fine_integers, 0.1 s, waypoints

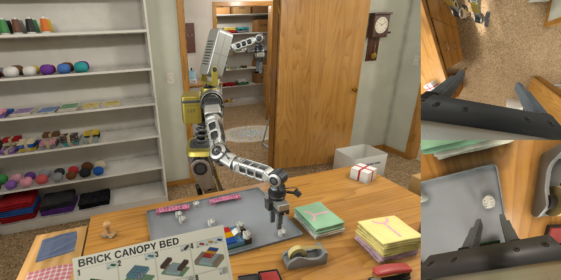R 289 -669 71, 0 -1 -100, 31 -95 1, 39. L 385 337 568, 0 0 -100, 0 100 0, 110. Base. Camera 48 -1600 795, -1 94 -35, 100 -1 -4
28858,-66911,7146,30965,4896,-23,3852,38548,33723,56777,-19,31404,8,11000,0,0,0

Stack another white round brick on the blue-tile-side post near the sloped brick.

31851,-66201,5501,31023,4915,9,3852,38546,33725,56750,-26,31409,2,11000,2,0,2
